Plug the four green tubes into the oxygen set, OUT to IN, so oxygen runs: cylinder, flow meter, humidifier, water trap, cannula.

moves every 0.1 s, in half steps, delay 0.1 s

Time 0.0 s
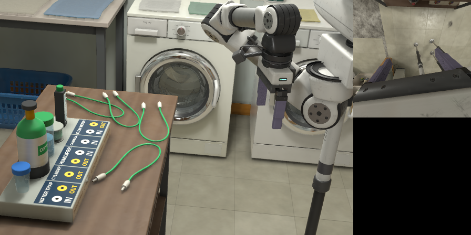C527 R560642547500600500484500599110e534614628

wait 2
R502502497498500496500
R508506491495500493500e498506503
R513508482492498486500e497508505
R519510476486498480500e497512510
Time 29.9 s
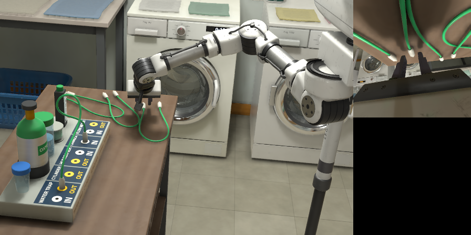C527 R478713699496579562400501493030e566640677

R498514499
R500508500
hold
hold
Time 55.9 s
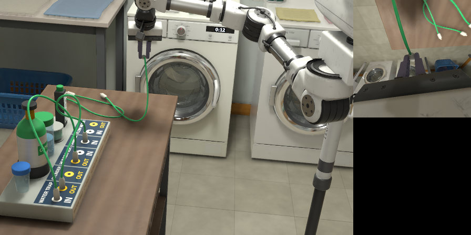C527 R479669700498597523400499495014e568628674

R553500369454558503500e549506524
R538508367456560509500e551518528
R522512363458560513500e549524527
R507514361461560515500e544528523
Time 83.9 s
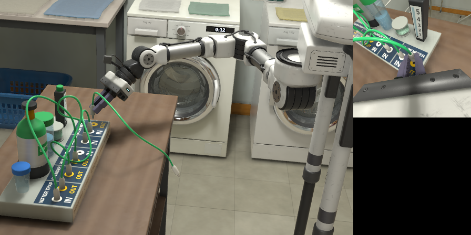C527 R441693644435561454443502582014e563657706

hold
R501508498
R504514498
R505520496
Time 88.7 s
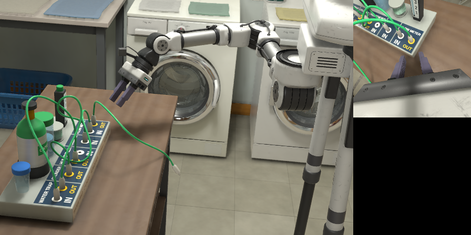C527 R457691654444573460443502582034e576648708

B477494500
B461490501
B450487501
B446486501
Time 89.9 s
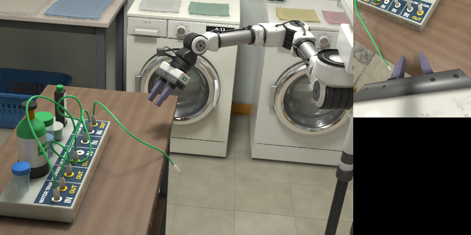C527 R487691658445573460443502582034e605648712

hold
hold
R527486513501500498500
R554480522505502496500
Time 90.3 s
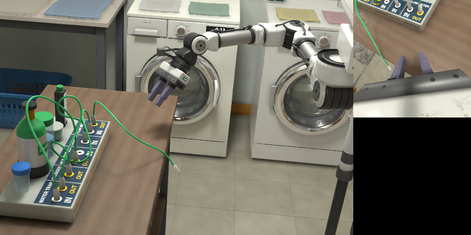C527 R488691658445573460443502582034e605648712

R577502508516510488500e551440495
R582536474528516479500e524394479
R577564443537522473500e476406474
R564576426538526471500e427460478
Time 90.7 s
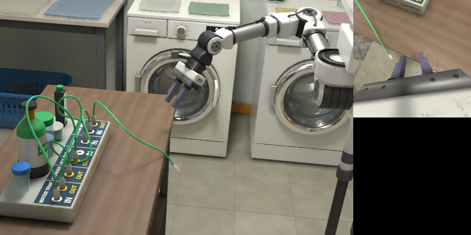C527 R503694657450583475450496586034e614636711

R548580417535532472500e380508479
R539578414532536473500e348510460
R539572414528536477500
R543568419523532484500
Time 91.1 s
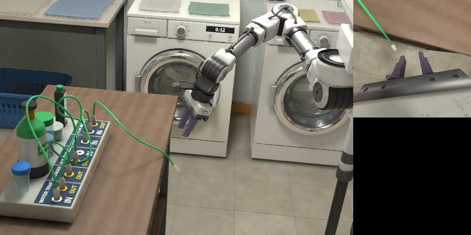C527 R513710640466594506468482593034e593633706

R545562431513522498500
R538556446504512509500
R513548466500506512500
R486540480500502507500e464524482
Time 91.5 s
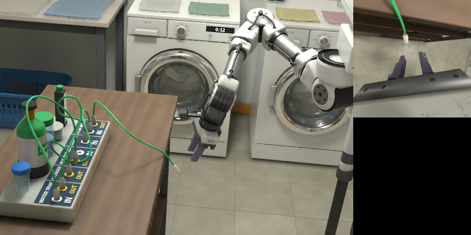C527 R521722627468593518481475595034e572635696

R481526493
R492510498
hold
hold
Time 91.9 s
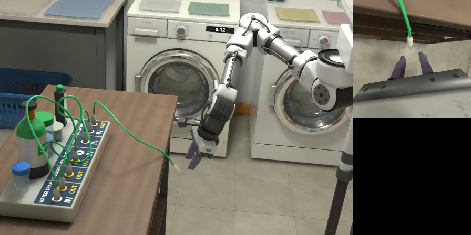C527 R518727626466592519482474595034e567639694

hold
hold
R497498501
hold
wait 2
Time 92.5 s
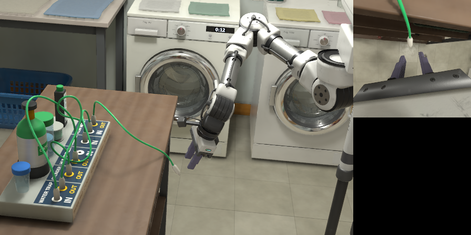C527 R518726626466592519482474595034e567639694

R491508499489504503496
R481516501480508507500
R474520501476508509500
R470520499481506509500
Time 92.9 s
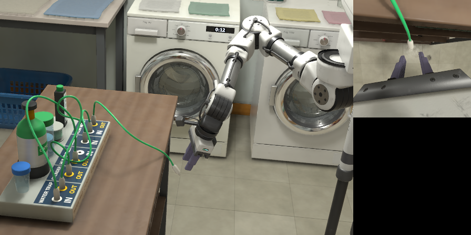C527 R516728626464593512486482597030e569642696

R470520499487504506500
R475518499494502503500
R479512500497502501500
R484508500e491502495
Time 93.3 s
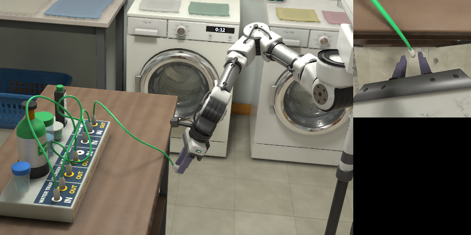C527 R510732625461592505489490599030e572648699

R491504499
hold
hold
R500500500500500500470
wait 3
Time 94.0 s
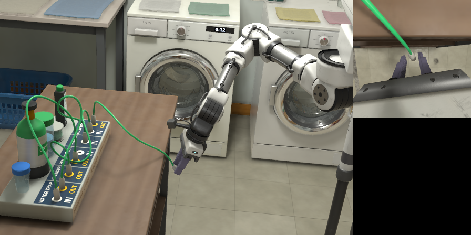C527 R508733625461592505490490599030e570648698

hold
hold
hold
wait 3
R500470500
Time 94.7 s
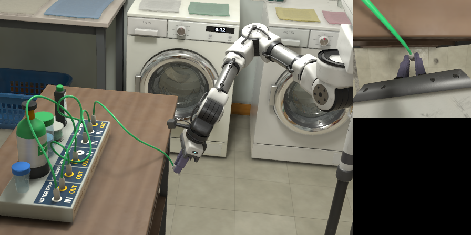C527 R508733625461592505490490599014e570649698

R498438499499500502500
R496406500e521442503
R493392500499500502500e523432497
R484382495498500503500e522432494
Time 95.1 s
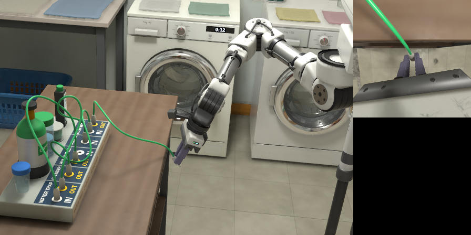C527 R508722625460592505490490599014e573642699

R476382490498500503500e515444490
R460386486499500506500e500468488
R445392479499502506500e479496485
R428404472498502508500
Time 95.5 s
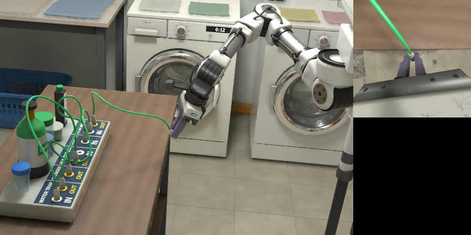C527 R503698624458591504490491599014e576631697

R418416466497502510500
R408428460496502511500
R400440453497502512500e441482442
R394454447496504514500e438486436
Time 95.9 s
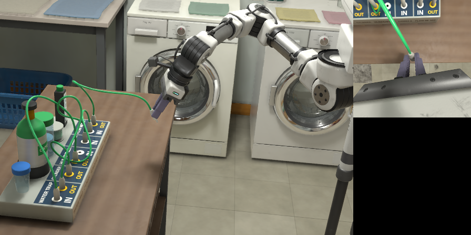C527 R488680617453588502492493599014e567630690

R393466442497504517500e437496433
R390480443495504520500e439508434
R387490443496502523500e442514433
R383506450496502527500e448528442
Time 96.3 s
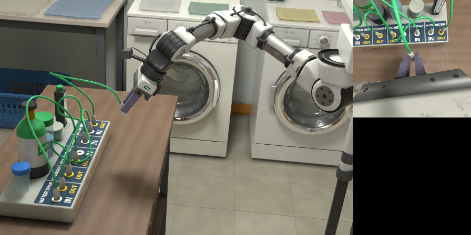C527 R466672606444583501495495600014e554629677

R386522461495504532500e455538450
R400544481496504535500e468548472
R423560497494502534500e481554493
R455572506496500523500e490552506
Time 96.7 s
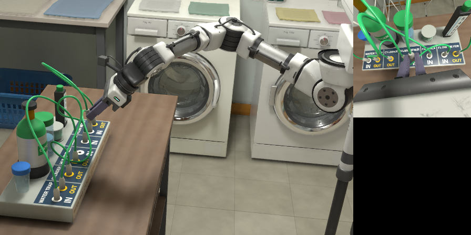C527 R444676598429571501498498600014e544635666

R481572505497498512500e493546508
R496562502e496534507
R502548501
R502526501
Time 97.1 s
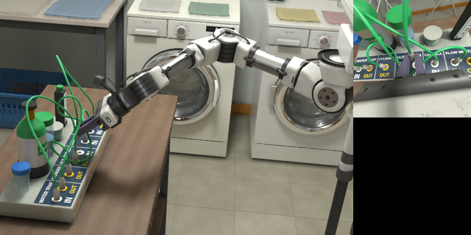C527 R437689599422562499498499600014e543645667

hold
hold
R500500500
hold
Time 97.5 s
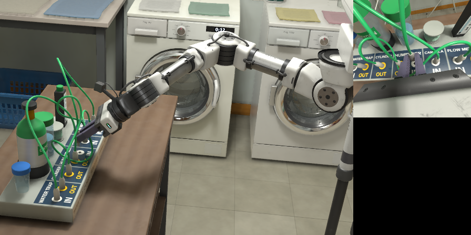C527 R437693599422562499498499600014e542646668

hold
hold
R502508501502500501500
R503516499
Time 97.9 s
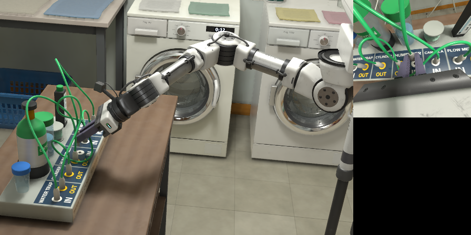C527 R437693599422562499498499600014e542646668

R503524499
R502524501502500501500
R502522501
R500516500
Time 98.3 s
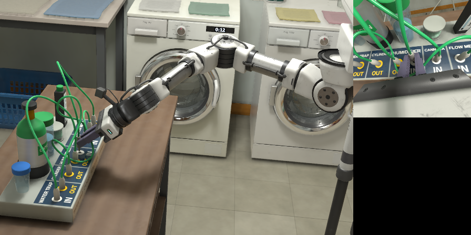C527 R438697599421562500498498600014e542649668

R500514500
R500510500
R498510499e499496497
Re499496497
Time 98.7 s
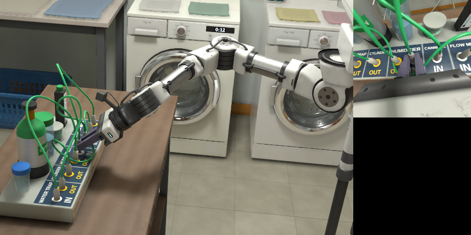C527 R438699599421562500498498600014e542651668

hold
hold
R497512501499500497500
R498520499
R498526499500500496500
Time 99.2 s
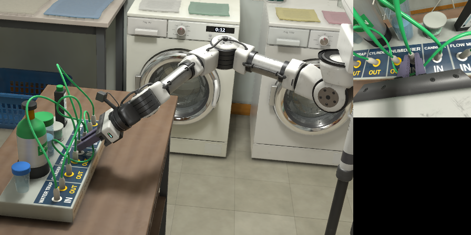C527 R438699599421562500498498600014e542650668

R498528499500500496500
R498534499500500493500
R498540499
R498540499
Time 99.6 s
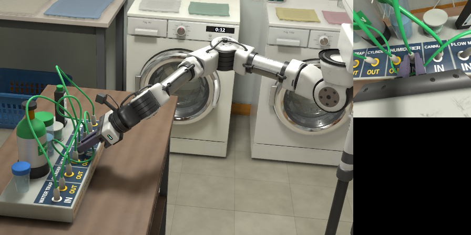C527 R438701599422562500498498600014e542651667

R498534499500500493500
R498526499500500493500
R498516499500500496500
R498508499501500498500e499492497
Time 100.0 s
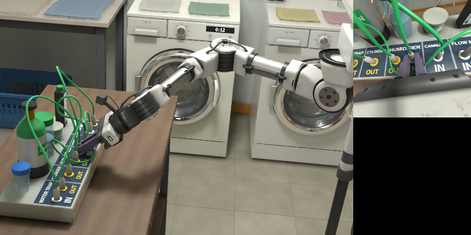C527 R438702599421562500499498600014e542652667

R498500499500500500500
R498498499
hold
hold
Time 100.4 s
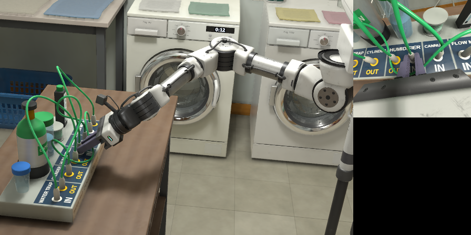C527 R438702599421562500499498600014e542651668

R498498499500500500512
hold
hold
hold
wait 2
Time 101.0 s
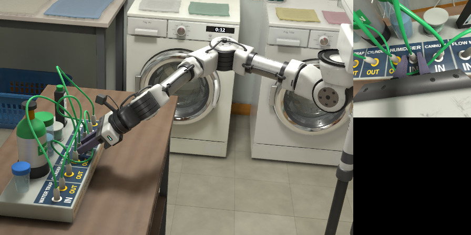C527 R438701599421562500499498600026e542651667

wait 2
R525478501499500497500
R550454501501500494500
R575428502501500487500e528440531
R584422503500500479540e530430524
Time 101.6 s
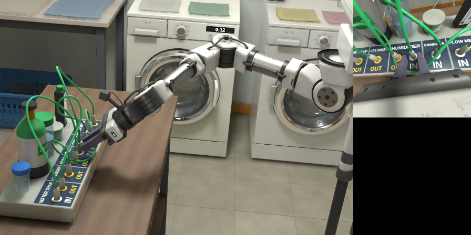C527 R443697599423563500499498600026e543648670

R584426503500502477540e530432520
R576434500501502475540e525444512
R563446500501500475540e519456507
R548458500500500479540
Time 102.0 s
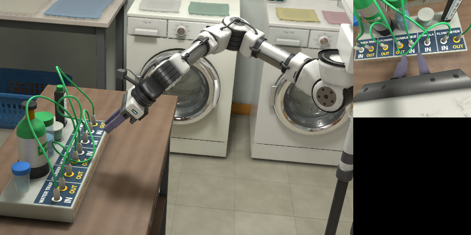C527 R459682599432574501499498600026e549635674

R528476500501500487540
hold
hold
hold
